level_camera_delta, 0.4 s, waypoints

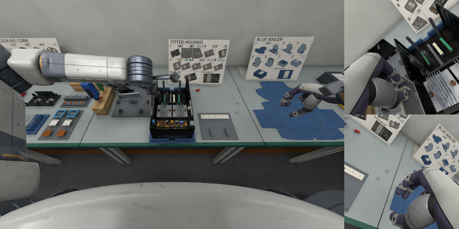R 430 335 267, 1 100 1, 9 -1 100, 33, tips 15 23 124, 24 71 126, 7 71 125, -10 40 66, -21 39 59. L -87 396 394, -4 100 0, 3 0 -100, 0, tips 15 -39 125, 16 -56 126, 6 -45 66, -10 -42 59, -22 -41 53. Base. Head 0 54. Camera 613, 0 81 58, 100 0 0

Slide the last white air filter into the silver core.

R500500500t500500500i500500500m500500500r500500500l500500500 L500507503t501493498i501508498m500500500r500500500l500500500 E500500
